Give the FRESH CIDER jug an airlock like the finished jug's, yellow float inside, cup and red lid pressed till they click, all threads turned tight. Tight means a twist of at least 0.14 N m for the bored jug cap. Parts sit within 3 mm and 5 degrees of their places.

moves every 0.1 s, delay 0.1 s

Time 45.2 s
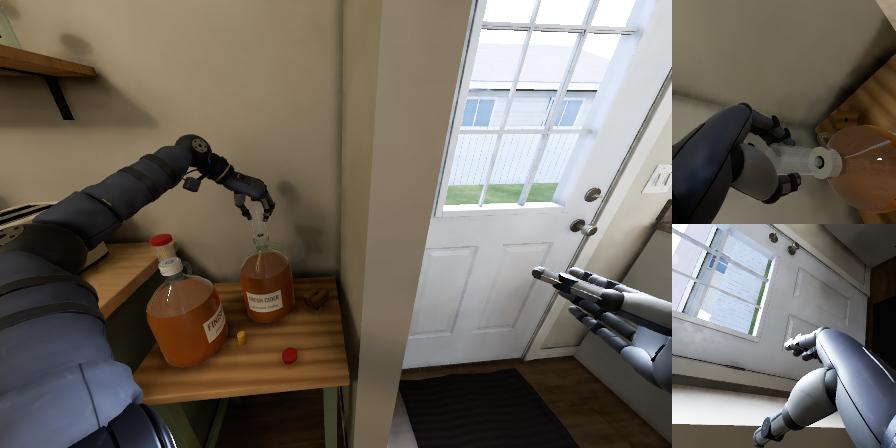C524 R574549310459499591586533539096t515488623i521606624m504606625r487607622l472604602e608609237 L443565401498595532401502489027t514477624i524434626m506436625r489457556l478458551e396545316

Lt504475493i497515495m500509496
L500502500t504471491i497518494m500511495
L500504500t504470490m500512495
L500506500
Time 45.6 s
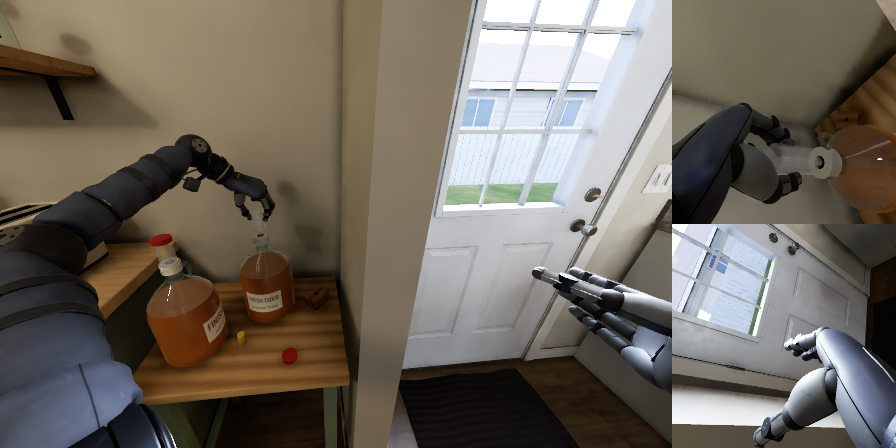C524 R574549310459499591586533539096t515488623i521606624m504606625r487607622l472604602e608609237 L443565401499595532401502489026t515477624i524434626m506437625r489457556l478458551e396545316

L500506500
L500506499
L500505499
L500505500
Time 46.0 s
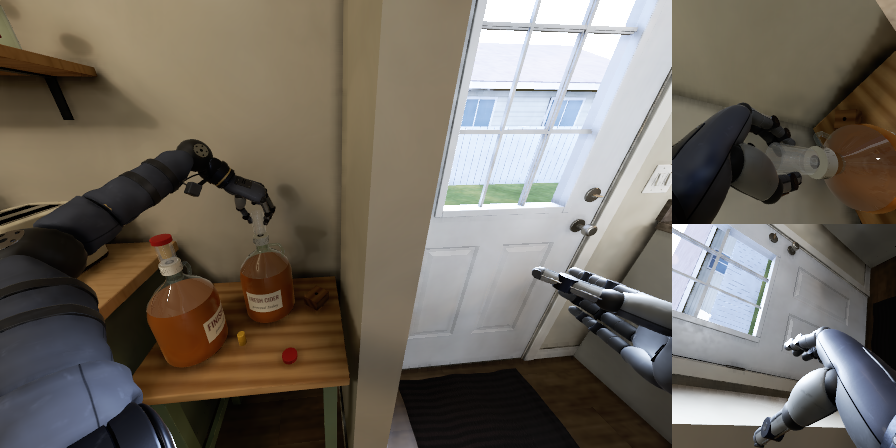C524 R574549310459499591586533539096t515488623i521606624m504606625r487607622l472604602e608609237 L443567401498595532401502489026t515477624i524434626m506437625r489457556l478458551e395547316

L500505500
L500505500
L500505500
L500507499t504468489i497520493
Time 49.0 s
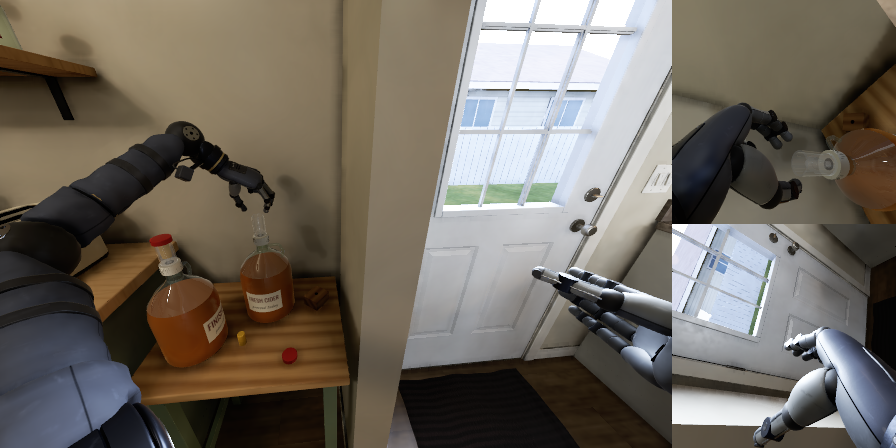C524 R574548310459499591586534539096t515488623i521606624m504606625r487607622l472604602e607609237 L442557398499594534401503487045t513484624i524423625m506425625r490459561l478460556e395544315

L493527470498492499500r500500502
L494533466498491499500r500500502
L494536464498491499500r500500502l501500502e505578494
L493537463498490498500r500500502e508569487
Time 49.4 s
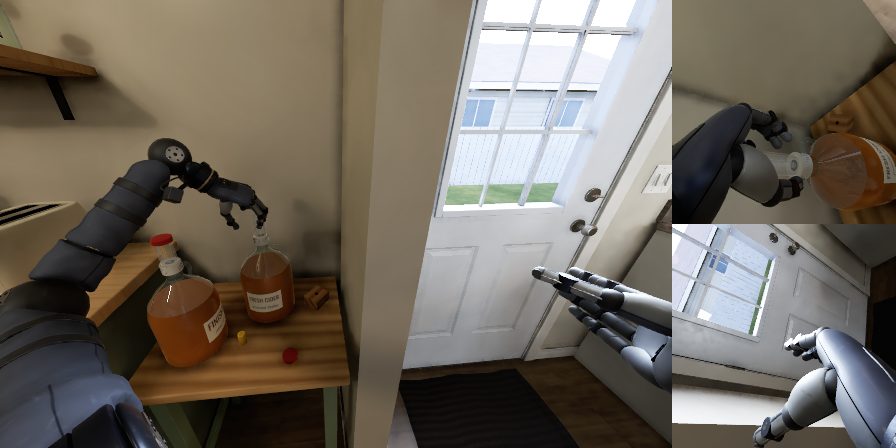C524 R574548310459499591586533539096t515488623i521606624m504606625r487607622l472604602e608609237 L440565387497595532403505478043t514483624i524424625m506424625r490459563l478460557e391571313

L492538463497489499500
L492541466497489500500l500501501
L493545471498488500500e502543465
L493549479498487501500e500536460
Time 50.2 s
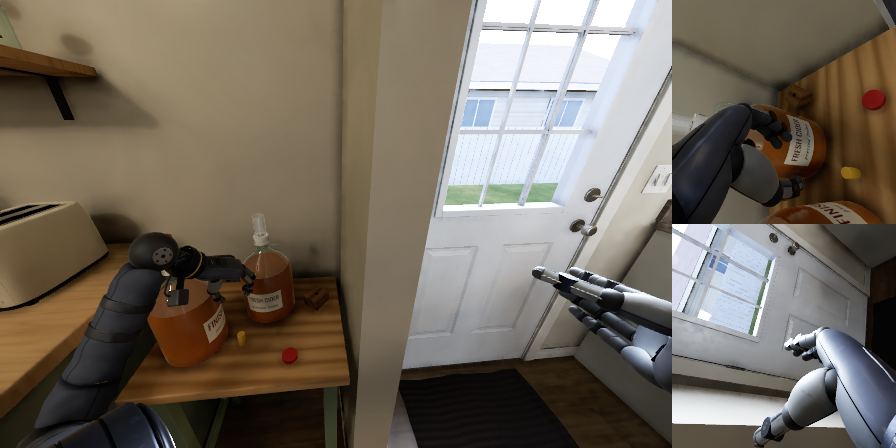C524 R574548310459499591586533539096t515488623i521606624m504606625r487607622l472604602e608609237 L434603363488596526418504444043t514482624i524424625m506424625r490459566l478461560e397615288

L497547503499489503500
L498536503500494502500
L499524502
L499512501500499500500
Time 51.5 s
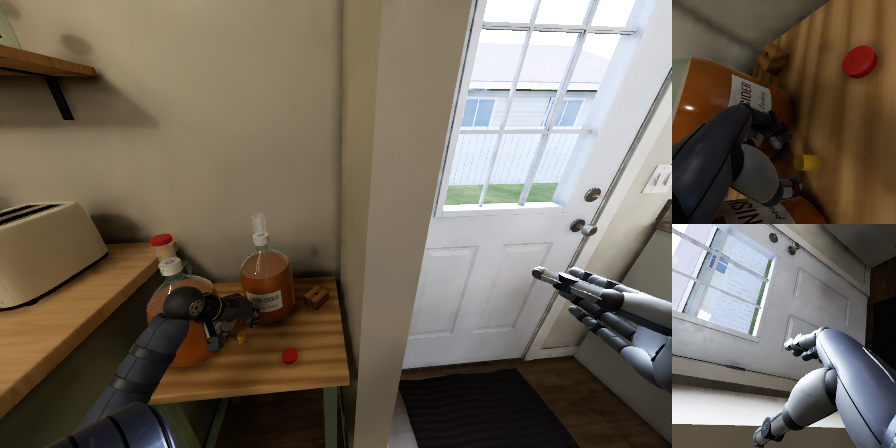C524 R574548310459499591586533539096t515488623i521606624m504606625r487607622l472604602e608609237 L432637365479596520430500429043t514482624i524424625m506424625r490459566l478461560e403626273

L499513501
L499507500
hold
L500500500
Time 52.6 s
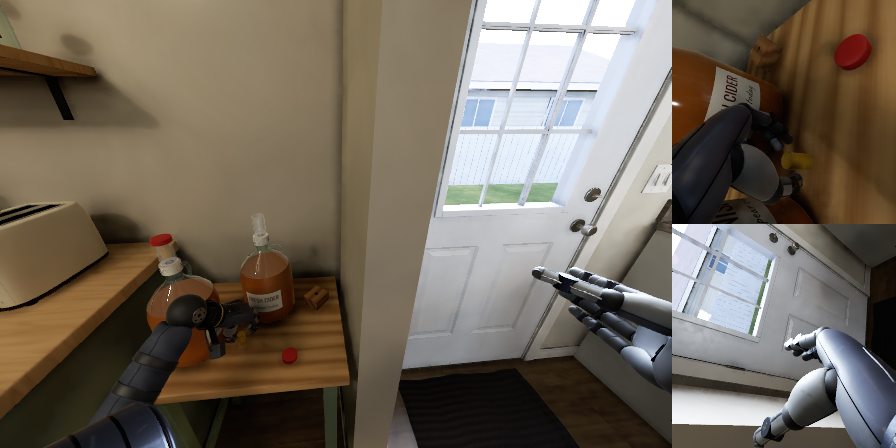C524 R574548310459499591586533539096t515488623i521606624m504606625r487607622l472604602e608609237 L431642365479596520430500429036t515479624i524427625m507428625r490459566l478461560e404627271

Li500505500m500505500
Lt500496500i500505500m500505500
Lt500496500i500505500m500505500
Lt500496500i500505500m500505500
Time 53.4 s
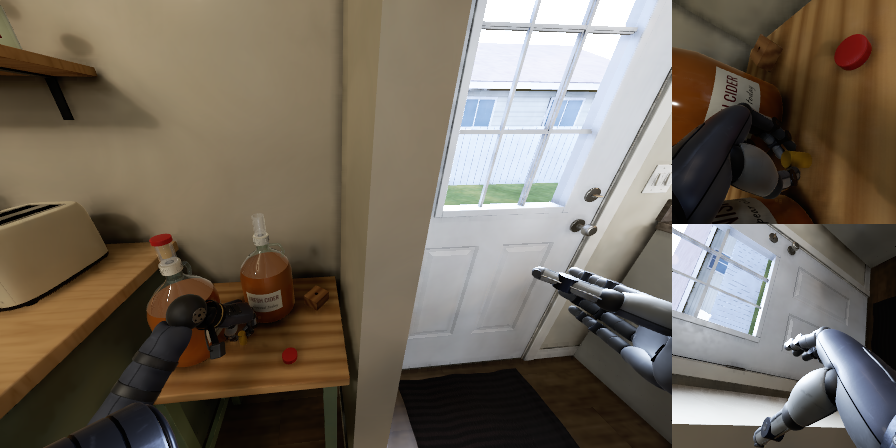C524 R574548310459499591586533539096t515488623i521606624m504606625r487607622l472604602e608609237 L431642365479596520430500429016t515471625i524439626m506440626r490459566l478461560e404627271

Lt500496499i499502499m500501499
Lt501491498i499503499m500502498r500500499l501500499
Lt501487497i499505499m499503498r500500497l501500497
Lt501491498i499504499m499503498
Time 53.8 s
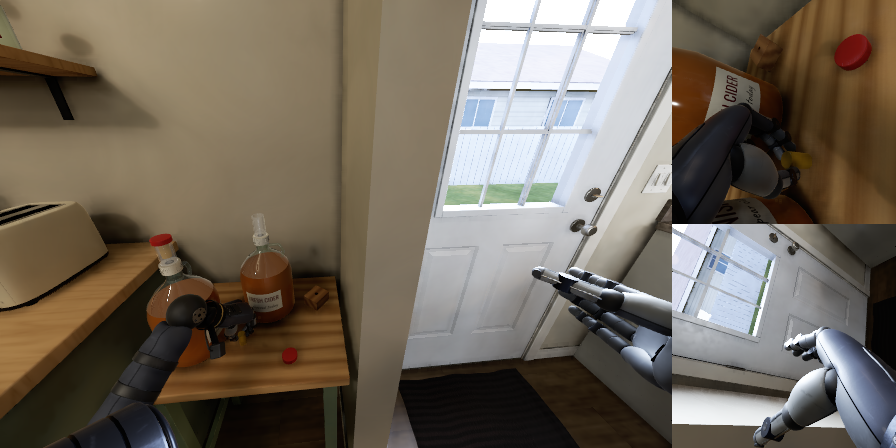C524 R574548310459499591586533539096t515488623i521606624m504606625r487607622l472604602e608609237 L431642365479596520430500429015t515470624i524440626m507442625r490459565l479461559e404627271

L500493500i499506498m500504498r500500497
L501480499t500492498r500500497l501499497
L501467500500502500500
L501456503500504500500
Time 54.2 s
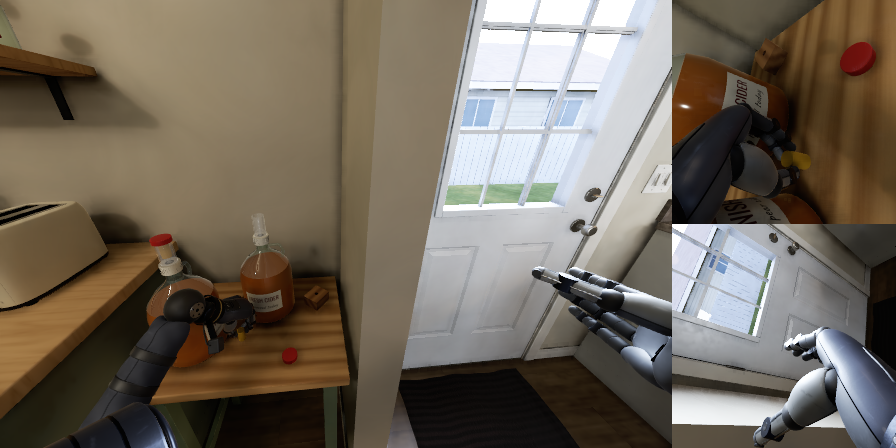C524 R574548310459499591586533539096t515488623i521606624m504606625r487607622l472604602e608609237 L432636365479596520430500429014t515470624i524440625m507442625r490459561l479461555e403626272

L502450507500507500500t501491498r500499497l500500498
L502450510500510500500
L501450511500511500500t501490497l500500498
L501449511500511500500r500499498l500499498
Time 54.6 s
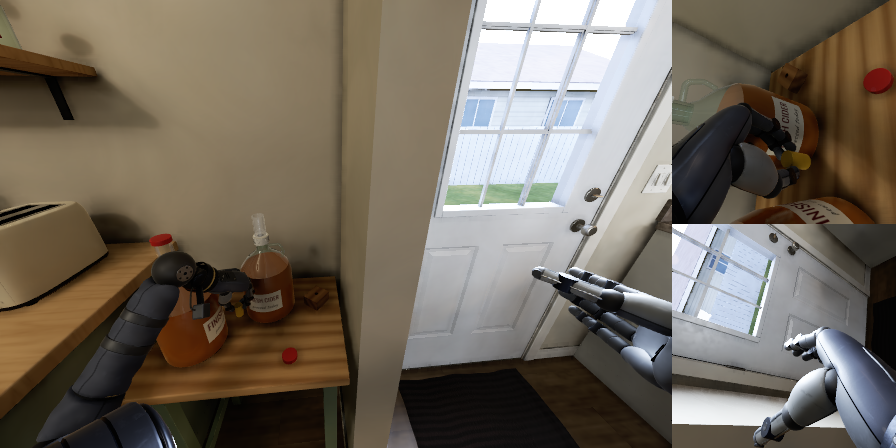C524 R574548310459499591586533539096t515488623i521606624m504606625r487607622l472604602e608609237 L433614368482596523422500438014t515470624i524440625m507442625r490459558l479460553e397617285

L502450511500511500500
L502450511500511500500i499506498r500499498
L502450511500511500500
L502450511501511500500
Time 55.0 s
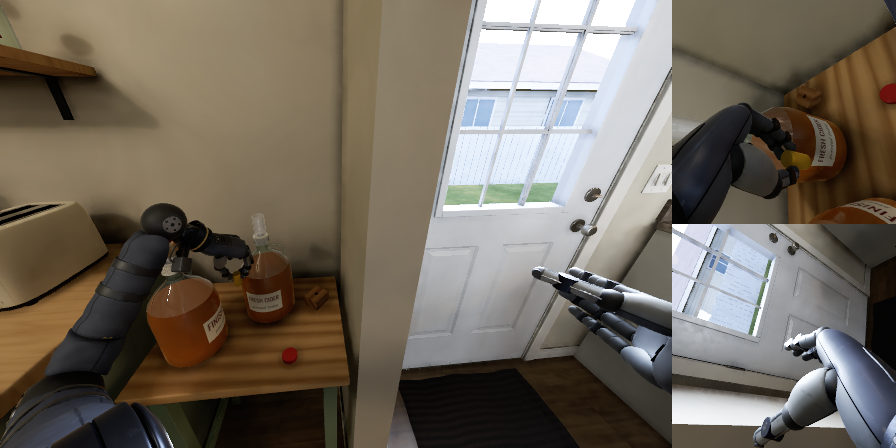C524 R574548310459499591586533539096t515488623i521606624m504606625r487607622l472604602e608609237 L433592373486596526412500452013t515470624i524440625m507442625r490458556l479459551e393602300

L502450511501511500500t502489497i499507498m499504499r499499499l500499500
L502450511500511500500t502488497
L502451513500511499500
L504452516500511499500m500504498
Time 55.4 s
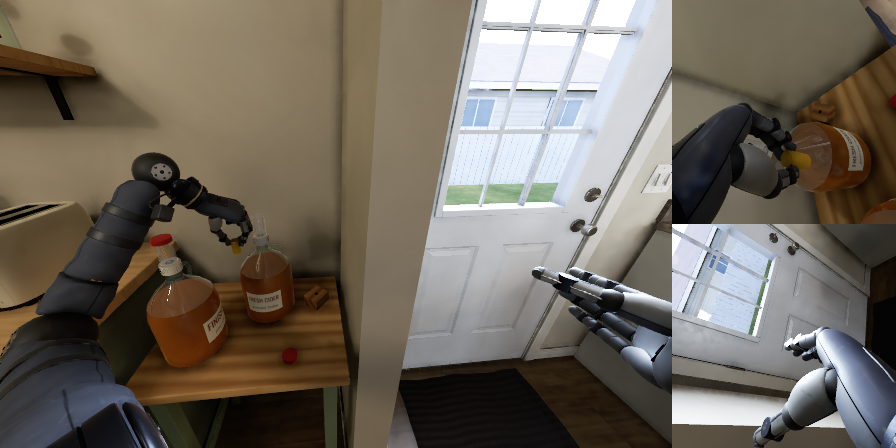C524 R574548310459499591586533539096t515488623i521606624m504606625r487607622l472604602e608609237 L435569379491596528405500468013t515469624i524440626m506443625r490457556l478458551e391581310

L507456522500510500500
L511462529500509500500
L514469533500508500500
L514477532501507500500
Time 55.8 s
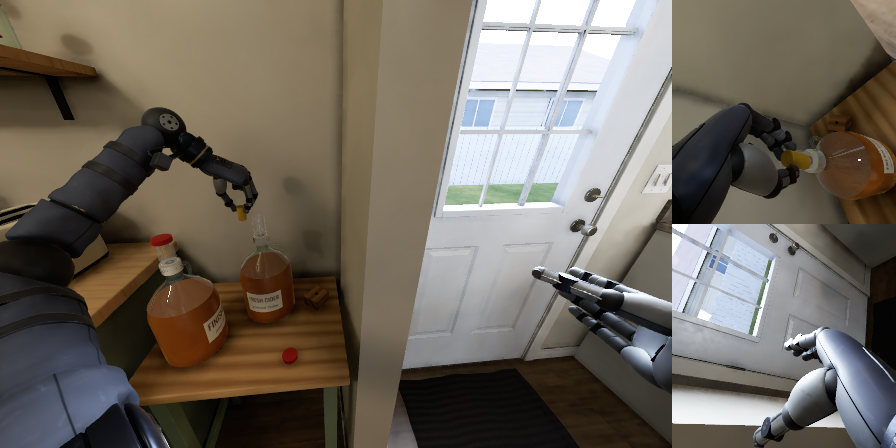C524 R574548310459499591586533539096t515488623i521606624m504606625r487607622l472604602e608609237 L438553388495596528402500482013t515469624i524440626m506443625r490457556l478458551e392550313

L512489527501505500500
L508501519501503500500i498508497
L503510511
L500516505
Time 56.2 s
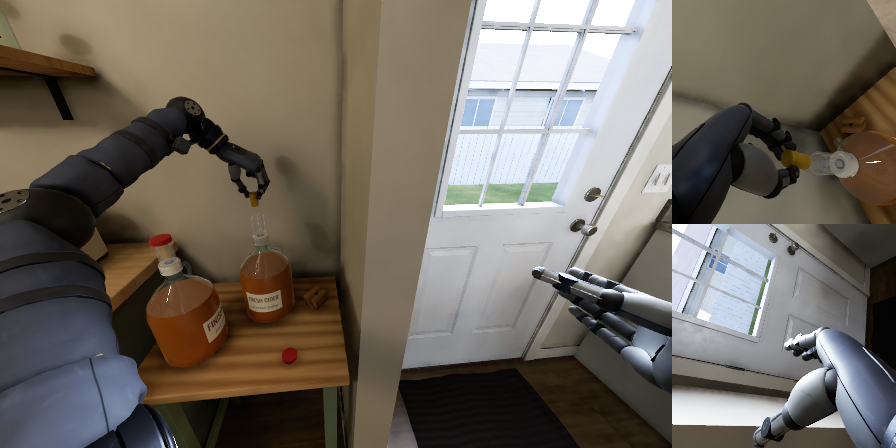C525 R574549310459499591586534539096t515488623i521606624m504606625r487607622l472604602e608609237 L443548400497596529401500490013t515469624i524440626m506443625r490457556l478458551e402533318

L500515502
hold
hold
L500500499
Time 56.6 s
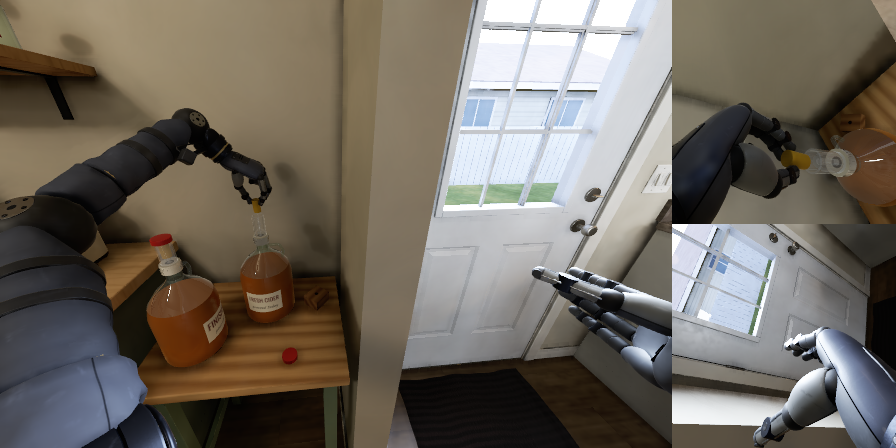C525 R574548310459499591586533539096t515488623i521606624m504606625r487607622l472604602e608609237 L443553401497596529401500490013t515469624i524440625m506443625r490457556l478458551e402536318

hold
L499501500498500499500
L499502501494501498500
L499504501492501498500
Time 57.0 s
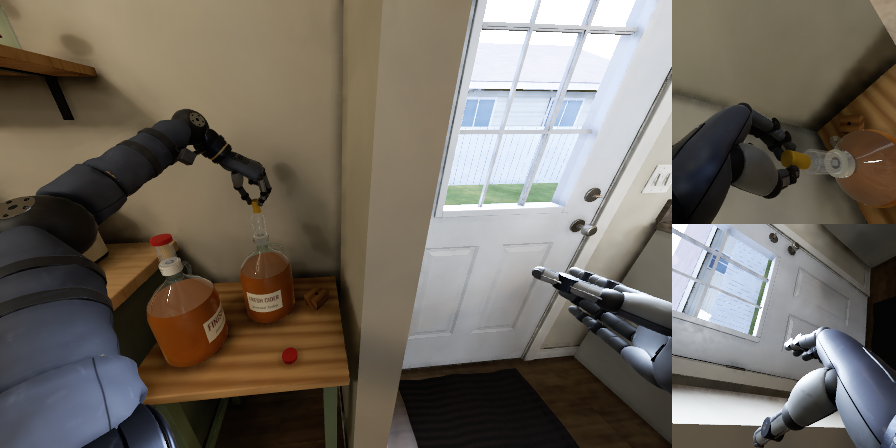C524 R574548310459499591586533539096t515488623i521606624m504606625r487607622l472604602e608609237 L443553401497596528401500490013t515469624i524440625m506443625r490457556l478458551e402536319

L499505501492500499500
L499507500494500499500
L500510499497500499500
L500512499
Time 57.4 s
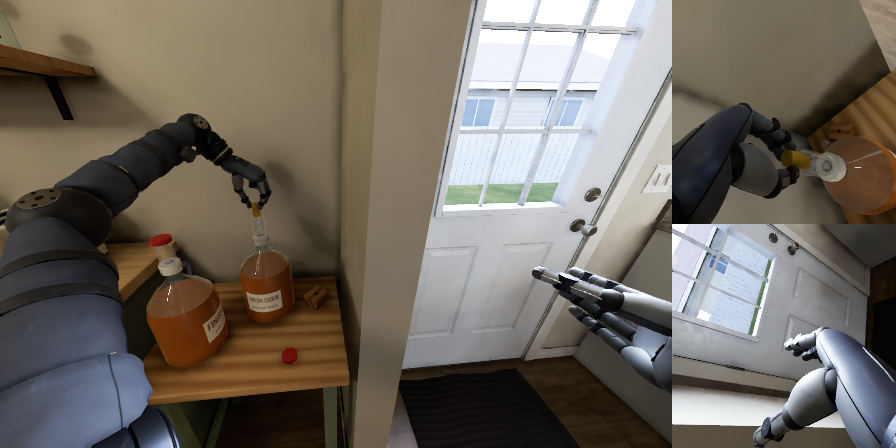C524 R574549310459499591586534539096t515488623i521606624m504606625r487607622l472604602e608609237 L442556401500599517400502491013t515469624i524440625m506443625r490457556l478458551e406534321

L499513500
L500509500
L500504500
hold
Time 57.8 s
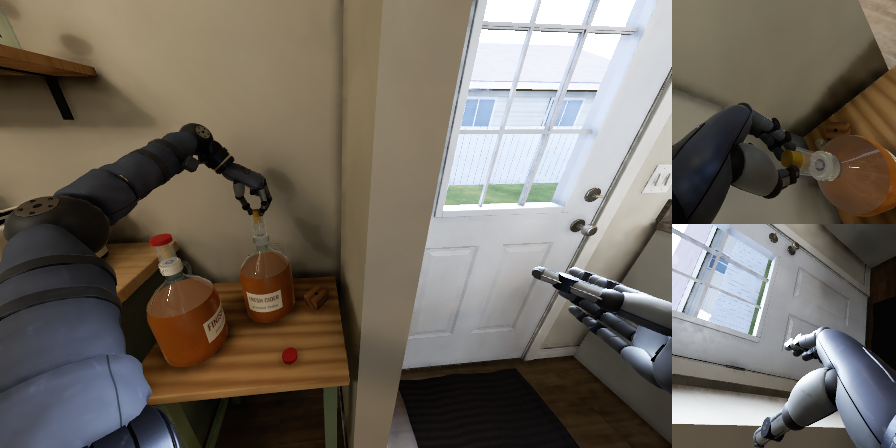C524 R574548310459499591586533539096t515488623i521606624m504606625r487607622l472604602e608609237 L442560401500599517400502490013t515469624i524440625m506443625r490457556l478458551e404537321

Li499509497m500503499
hold
Lt501494499i499504499m500501500
Lt501500500i499500500m500501500
Lt500501500i499498500m500499500
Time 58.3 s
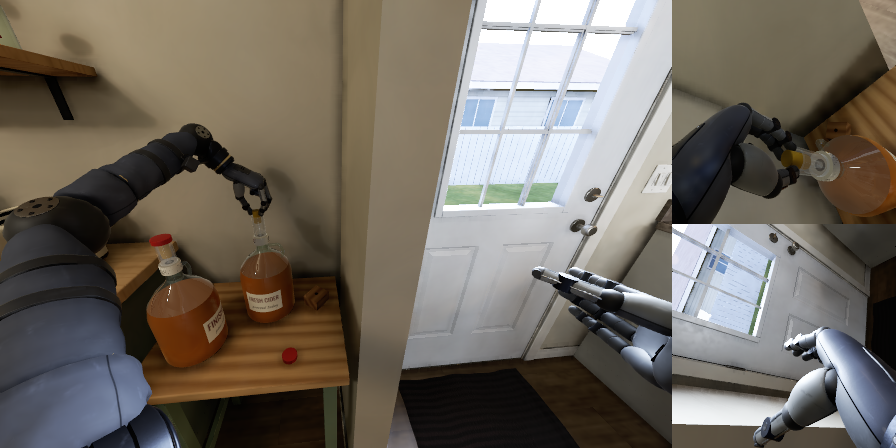C524 R574548310459499591586533539096t515488623i521606624m504606625r487607622l472604602e608609237 L442560401501599517400502490013t515470624i524440625m506443625r490457556l478458551e404537321

L500500500500499500500t500502500i500497500m500497500
Lt500503500i500496500m500495500
Lt500507500i500491500m500489500r500501502l500501501
L501494499500501501500t500515500i500484500m500482500r501503503l500500503
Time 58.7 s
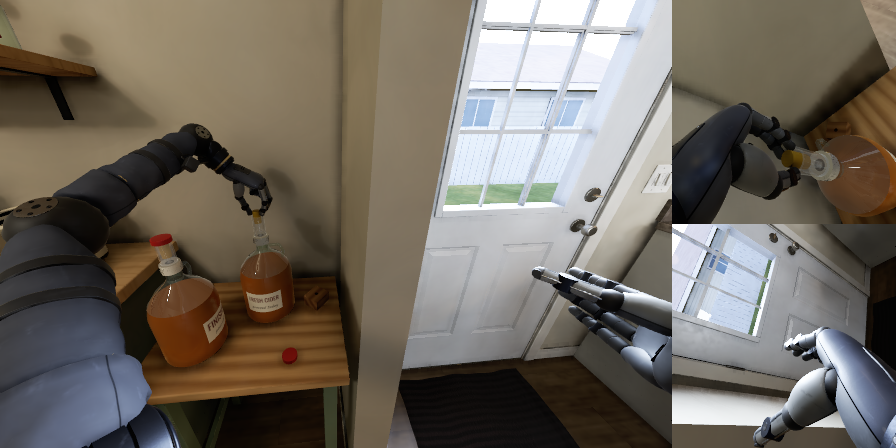C524 R574548310459499591586533539096t515488623i521606624m504606625r487607622l472604602e608609237 L442561401500599516401502489019t515472625i523437625m506440625r490457556l478458551e404537321

L502484497500502501500t500514500i500483500m500481500r500501505l500501503
L506483492502504501500r500501503l501502506
L511492485503506501500i500495500r500499505
L516506478504508502500r500501505l500500503
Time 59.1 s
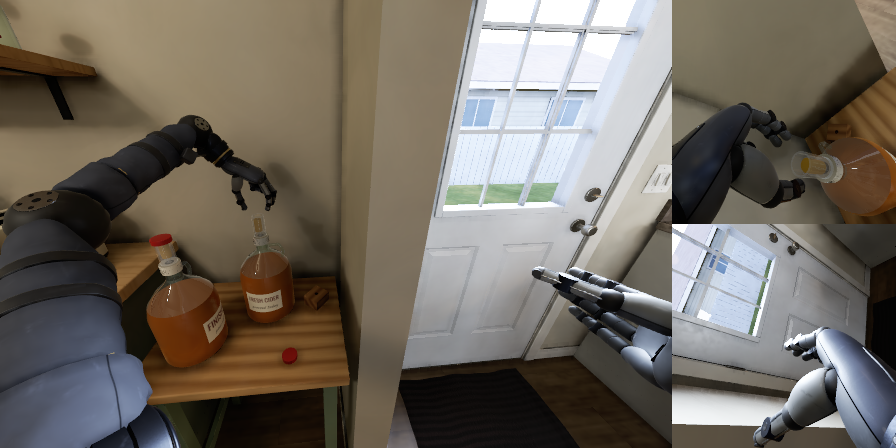C525 R574549310459499591586534539096t515488623i521606624m504606625r487607622l472604602e608609237 L443556399500598518400501493052t515487625i523419626m506420626r490459560l478460555e404535321

L520519471505512503500r500501505l500500502
L523527467505513503500
L524531465504513502500
L522534465502511501500l501500501
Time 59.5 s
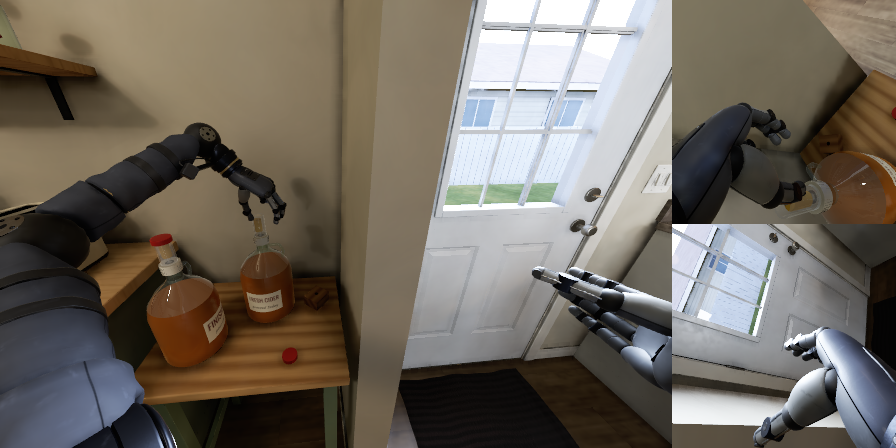C524 R574548310459499591586533539096t515488623i521606624m504606625r487607622l472604602e608609237 L451561389499597524400497507055t515488625i523418626m506418625r490460565l478460558e397544316

L518538467499509501500
L515541469497507501500
L512542472495504500500
L511543473493503500500
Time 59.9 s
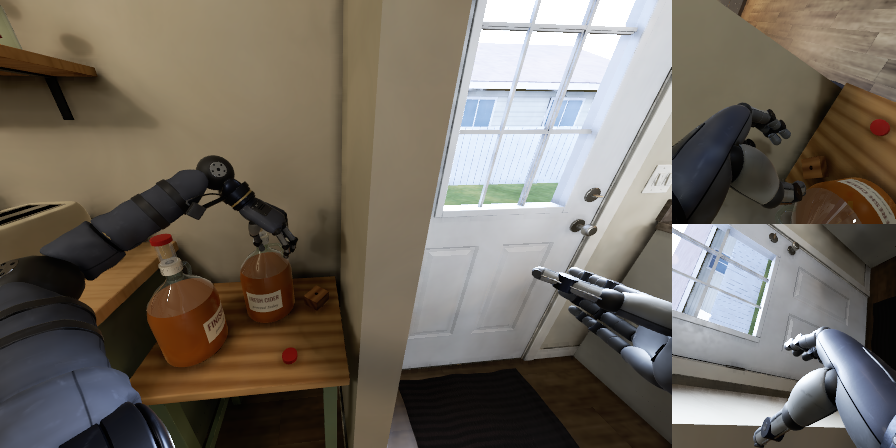C524 R574548310459499591586533539096t515488623i521606624m504606625r487607622l472604602e608609237 L461579373500597525403494523055t515488625i523418626m506418625r490460566l479461560e391559314

L510544473493503500500e495527492
L509545475493502500500e495525490
L508547478493502500500e496521491
L507548483494502499500e497515492
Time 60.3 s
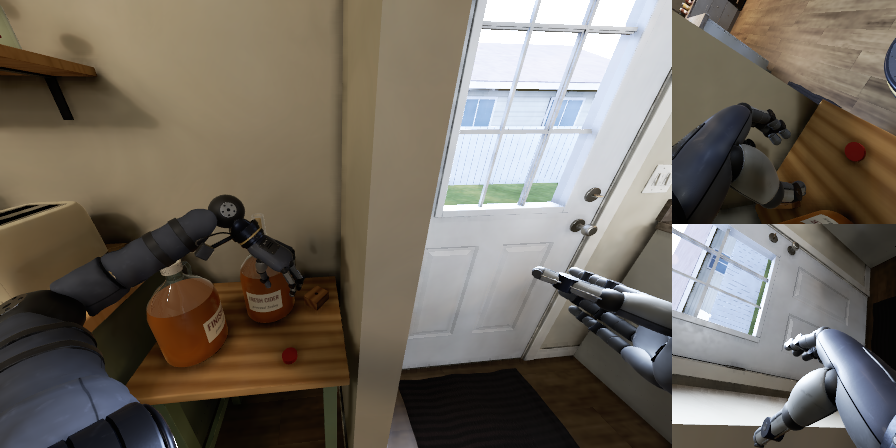C524 R574548310459499591586533539096t515488623i521606624m504606625r487607622l472604602e608609237 L465596362501599517404496527055t515488625i523418626m506418625r490460566l479461560e389572310

L504551488493502500500
L503551493493502500500
L502549497494502500500
L502541498495502499500
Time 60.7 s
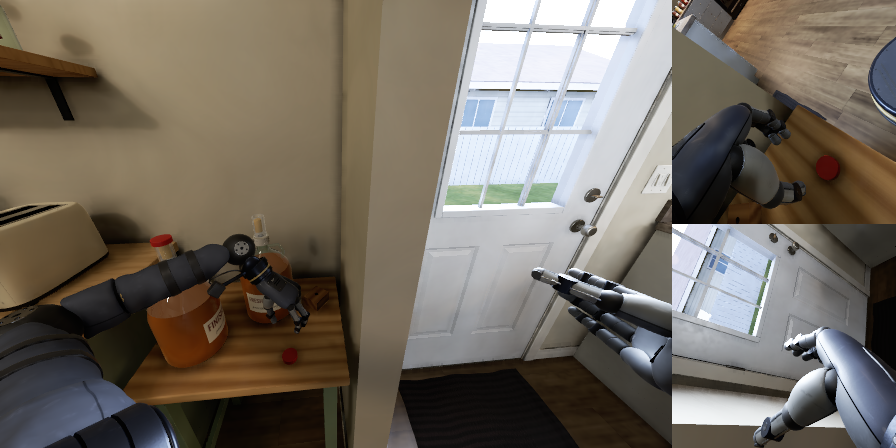C524 R574549310459499591586533539096t515488623i521606624m504606625r487607622l472604602e608610237 L468622354501600505405500531055t515488625i523418626m506418625r490460566l479461560e388575309

L501530499497502499500
L500518500499501500500e507471512
Le504488506
L500501500
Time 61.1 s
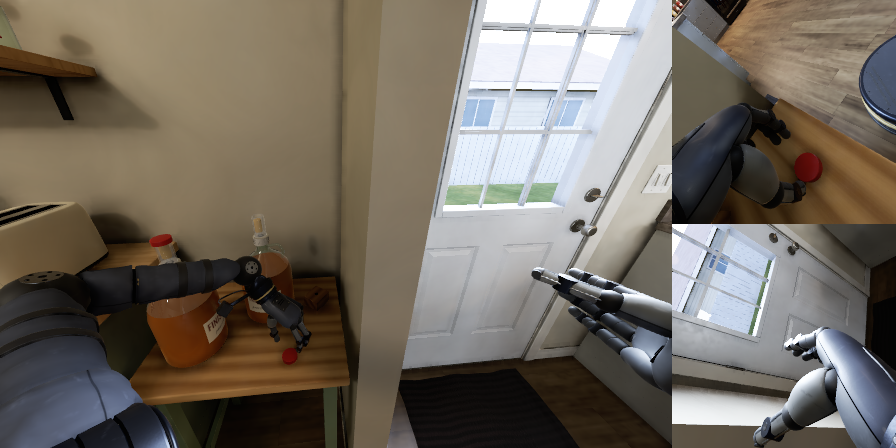C524 R574549310459499591586533539096t515488623i521606624m504606625r487607622l472604602e608609237 L468636354502600500406502533055t515488625i523418626m506418625r490460566l479461560e391563314

hold
hold
L501508500
L501517500499499500500
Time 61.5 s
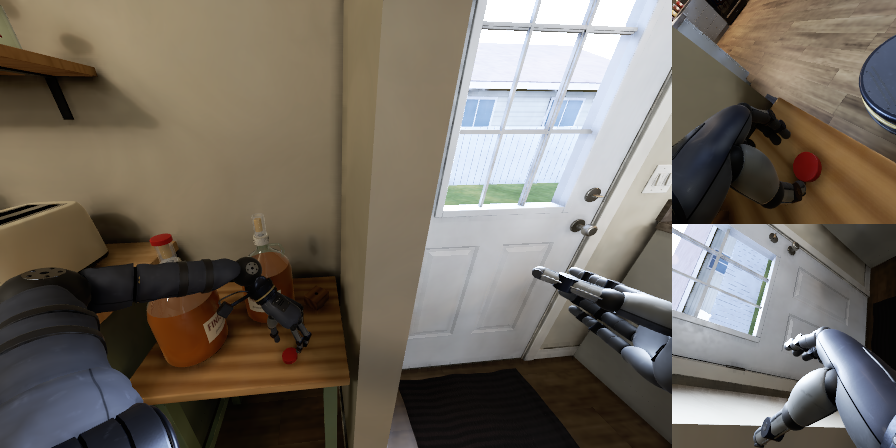C524 R574548310459499591586533539096t515488623i521606624m504606625r487607622l472604602e608609237 L468636354502600500406502533055t515488625i523418626m506418625r490460566l479461560e392563314

L500520500
L500519500500500499500
L500516500
L501513500
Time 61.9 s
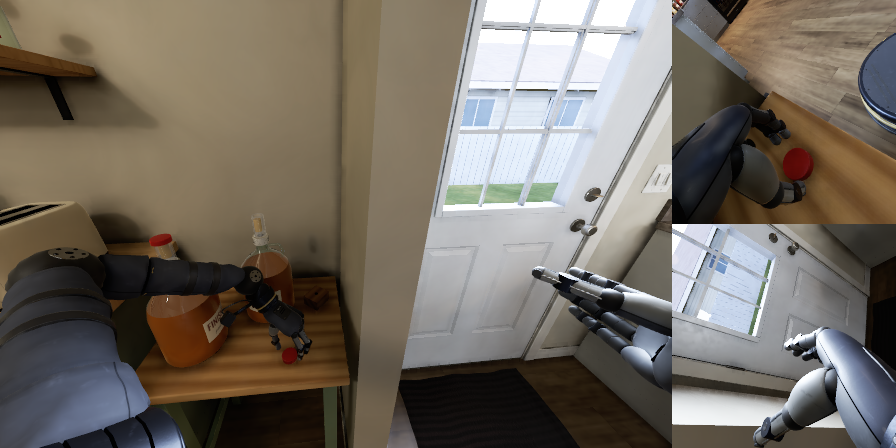C524 R574548310459499591586534539096t515488623i521606624m504606625r487607622l472604602e608609237 L468644354502600499405503532055t515488625i523418626m506418625r490460566l479461560e396557319

L501507500
hold
hold
hold
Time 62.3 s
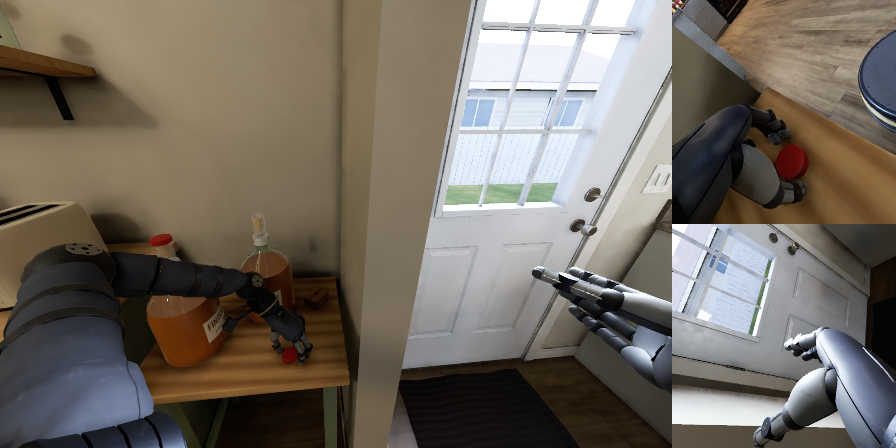C524 R574548310459499591586533539096t515488623i521606624m504606625r487607622l472604602e608609237 L468647354502600499405503532056t516489625i523418626m506418625r490460566l479461560e398556321

Lt499495500i500505500m500505500
hold
L499500500i500505500m500505500
Lt500495500i500505500m500505500
Lt500495500i500505500m500505500
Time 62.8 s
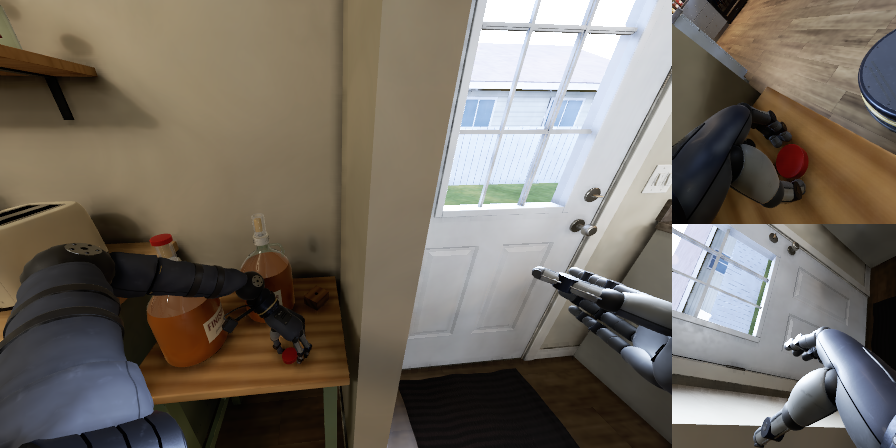C524 R574548310459499591586533539096t515488623i521606624m504606625r487607622l472604602e608609237 L468647354502600499405503532048t515486625i523423626m506423625r490460566l479461560e398556321

Li500506500m500505500
Lt500495500i500506500m500505500
Lt500495500i500506500m500505500
Lt500499500i500501500m500505500
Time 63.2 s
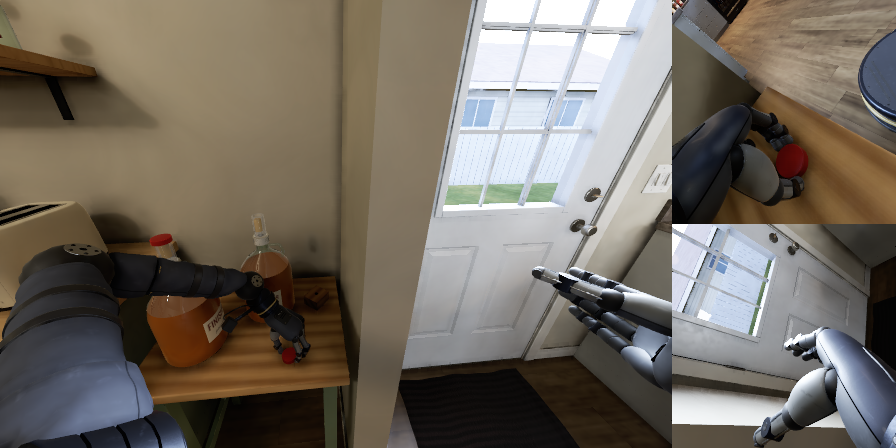C524 R574548310459499591586533539096t515488623i521606624m504606625r487607622l472604602e608609237 L468647354502600499405503532039t515483625i524429626m506429625r490460566l479461560e398556321

Lt500498500i500502500m500501500
Lt500493499i500504499m500502499r500500499l500500499
Lt501487498i499507498m500504498r500500497l500500497
Lt501484497i499508498m500506498
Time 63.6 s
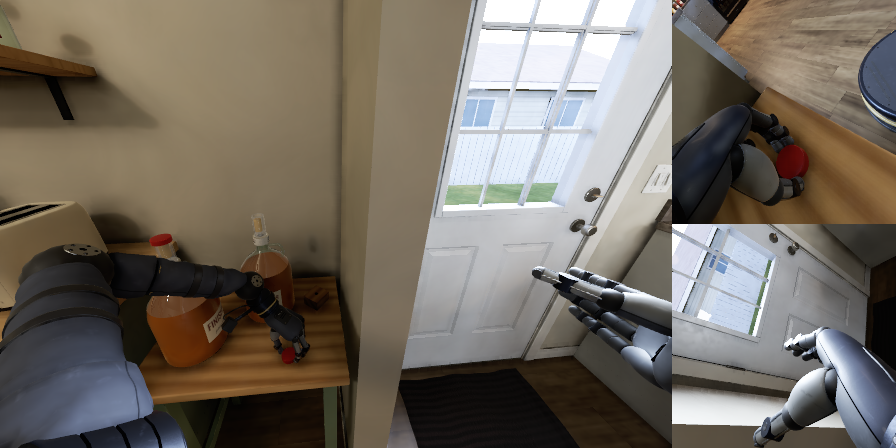C524 R574548310459499591586533539096t515488623i521606624m504606625r487607622l472604602e608609237 L468647354503600499405503532037t515483625i524431626m506431626r490460566l479461559e398556321

Lr500500497
L501493500t501484497i499508498m500507498r500500497l501499498
L501480500t501485497l501499498
L500467502501499500500r500500497l501499498
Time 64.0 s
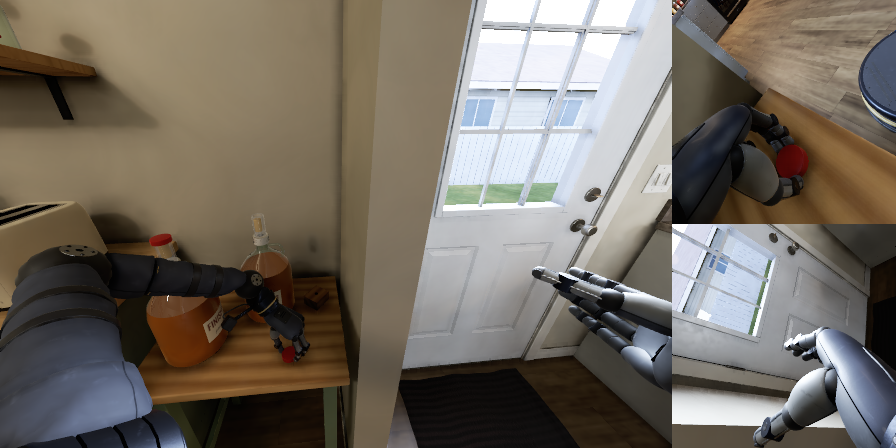C525 R574548310459499591586534539096t515488623i521606624m504606625r487607622l472604602e608609237 L468645354503600499405503532035t515481625i524431626m506431625r490460562l479460556e397556320

L497458505503498500500r500500497l500500498e476545473
L494453508504498500500
L488453512504496501500r500499497l500500498
L488452513505496501500
